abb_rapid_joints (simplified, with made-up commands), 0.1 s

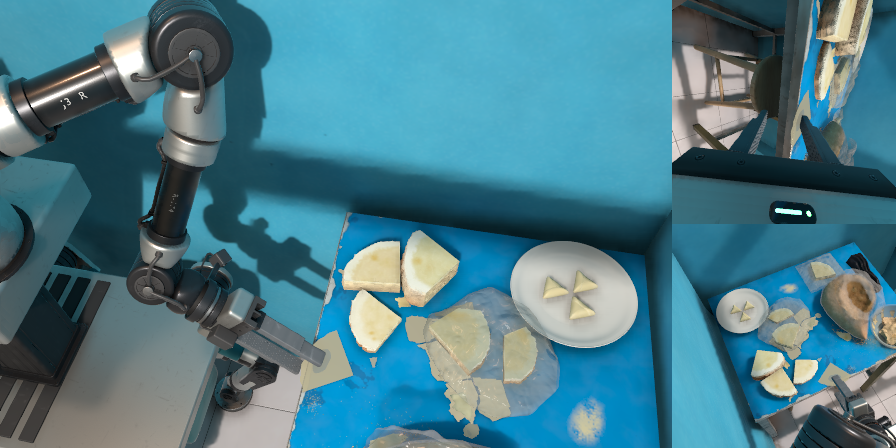R joints -37 74 -18 136 19 -72 122, 459 29 -17, 80 -8 -59, 59 -6 81, 62. Torso joints 155. Camera 636 -377 939, -16 57 -80, 98 21 -4
MoveAbsJ [-37.2,73.9,-17.5,136.4,18.7,-72.3,121.7], v10, fine, tool0;
g_MoveTo 61.6;
Set_torso [154.6];

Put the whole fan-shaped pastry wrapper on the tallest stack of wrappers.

MoveAbsJ [-37.8,74.2,-16.7,138.3,19.3,-73.6,122.4], v100, fine, tool0;
g_MoveTo 60.9;
